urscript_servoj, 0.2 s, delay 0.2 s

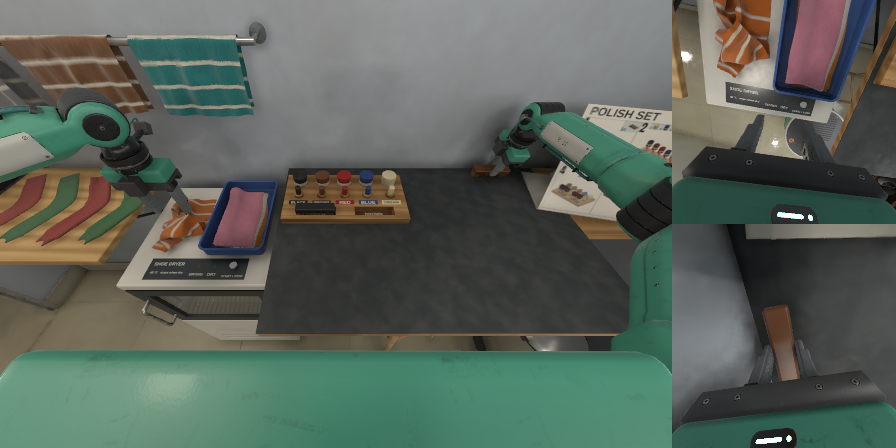R joints 81 48 -84 49 -94 73 -89, 769 -546 893, 21 0 -98, -98 0 -21, 31. L joints 112 73 -107 119 97 -90 45, 478 381 1009, 0 0 -100, 0 -100 0, 58. Torso joints 610. Base. Head 0 52. Camera 131 0 1394, 61 0 -79, 0 -100 0
servoj([1.4205, 0.8329, -1.4728, 0.8535, -1.6444, 1.2740, -1.5546]) # right
rq_move(183) # right
servoj([1.9540, 1.2756, -1.8730, 2.0750, 1.6934, -1.5771, 0.7849]) # left
rq_move(121) # left
set_torso([0.610])
set_base([0.000, 0.000, 0.0000])
set_head([0.0024, 0.9065])

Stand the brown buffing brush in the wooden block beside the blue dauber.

servoj([1.4387, 0.8829, -1.4770, 0.9763, -1.6571, 1.3081, -1.4796]) # right
rq_move(201) # right
servoj([1.9544, 1.2764, -1.8728, 2.0760, 1.6933, -1.5773, 0.7852]) # left
set_base([0.000, 0.000, -0.0005])
